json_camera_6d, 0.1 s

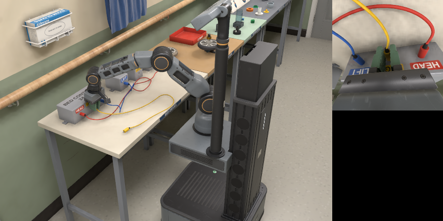R -364 -19 1901, -11 78 61, -53 48 -70, 15. Base. Camera 1052, -2 -84 -54
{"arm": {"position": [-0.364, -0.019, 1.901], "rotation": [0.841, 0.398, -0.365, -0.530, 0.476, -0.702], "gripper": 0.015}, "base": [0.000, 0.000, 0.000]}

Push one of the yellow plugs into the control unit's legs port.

{"arm": {"position": [-0.376, -0.022, 1.908], "rotation": [0.838, 0.419, -0.349, -0.530, 0.476, -0.702], "gripper": 0.000}, "base": [0.000, 0.000, 0.000]}
